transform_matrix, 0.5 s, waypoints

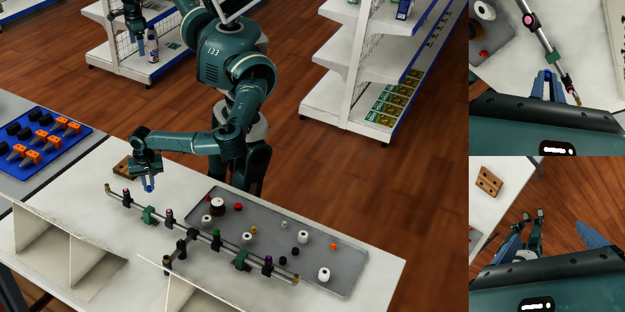R 300 -296 1225, -1 0 -100, 0 -100 0, 110. L 460 263 997, -1 0 -100, 98 -21 -1, 12. Base. Camera 721 1441 2127, -34 -68 -65, -90 44 1
right matrix: 1.000 0.000 -0.005 0.300 0.000 -1.000 -0.003 -0.296 -0.005 0.003 -1.000 1.225; gripper: 0.110
left matrix: 0.206 0.979 -0.011 0.460 0.979 -0.206 -0.001 0.263 -0.003 -0.011 -1.000 0.997; gripper: 0.012
base: 0.000 0.000 0.000

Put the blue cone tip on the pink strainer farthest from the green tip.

right matrix: 1.000 -0.001 -0.005 0.300 -0.001 -1.000 -0.002 -0.296 -0.005 0.002 -1.000 1.226
left matrix: 0.207 0.978 -0.002 0.529 0.978 -0.207 -0.006 0.211 -0.007 0.000 -1.000 0.991; gripper: 0.009
